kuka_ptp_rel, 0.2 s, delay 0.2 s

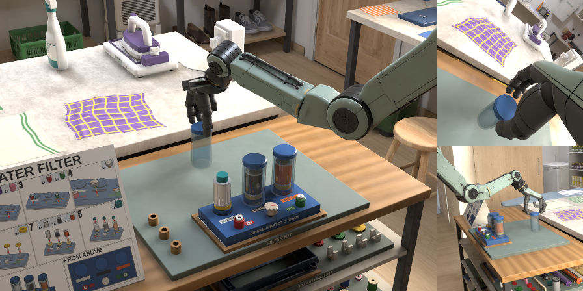R joints -24 35 68 -20 -72 33, 758 245 143, 0 -1 -100, 99 -15 0, 62, tips 19 16 148, 31 97 150, 8 97 150, -13 49 80. Torso joints 789. Base. Camera -564 955 927, 75 -44 -49, -50 -87 0

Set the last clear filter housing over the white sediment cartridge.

PTP_REL {A1 0.06, A2 -0.05, A3 -0.03, A4 0.02, A5 0.10, A6 -0.03}
GRIP(57.5)
SET_thumb({thumb_x 0.1, thumb_y -2.7, thumb_z 0.1})
